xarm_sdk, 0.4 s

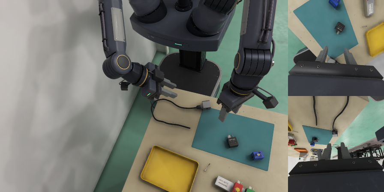R 488 182 981, -30 61 -73, -87 -49 -5, 28. L 483 378 950, 22 -5 -97, 86 -46 22, 49. Camera 828 384 1648, -36 -37 -86, -46 87 -18
right.set_servo_cartesian([487.7, 181.6, 980.9, -176.3, 43.2, -58.4])
right.set_gripper_position(217)
left.set_servo_cartesian([482.9, 377.7, 950.4, 167.4, -3.6, 62.6])
left.set_gripper_position(381)

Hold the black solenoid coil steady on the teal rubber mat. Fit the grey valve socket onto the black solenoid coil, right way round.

right.set_servo_cartesian([486.8, 193.7, 976.6, -177.1, 40.3, -58.2])
left.set_servo_cartesian([498.9, 391.6, 958.9, 171.9, -15.4, 49.8])
